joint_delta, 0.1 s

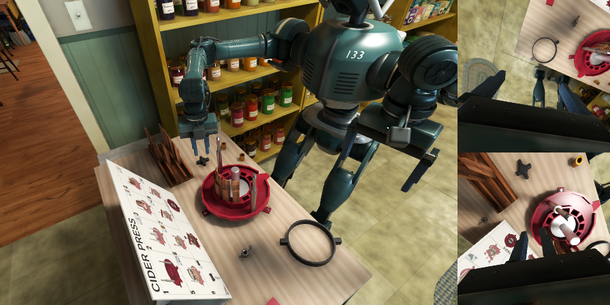R joints 91 34 -90 86 -89 91 -7, 521 -165 948, 0 0 -100, -85 52 0, 25. L joints 113 59 -89 109 -71 105 -127, 400 269 1096, 0 0 -100, 0 -100 0, 110. Torso joints 373. Base. Camera 828 327 1438, -49 -57 -66, -74 67 -4

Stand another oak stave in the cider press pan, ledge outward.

R491574501505495496345500 B500500500
